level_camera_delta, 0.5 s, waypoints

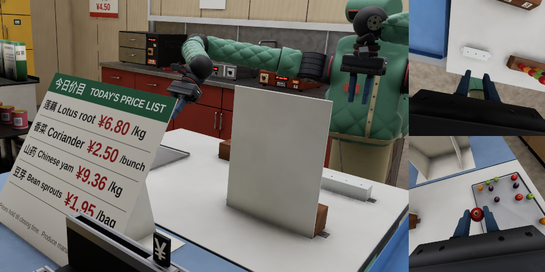R -101 300 1278, -47 70 -54, -76 -1 65, 29. L 447 187 1101, 0 100 0, -78 0 63, 28. Base. Camera 476, 1 28 96, 100 -5 0

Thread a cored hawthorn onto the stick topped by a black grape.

R610440530500496500497 L500500500500500500500 B500500501
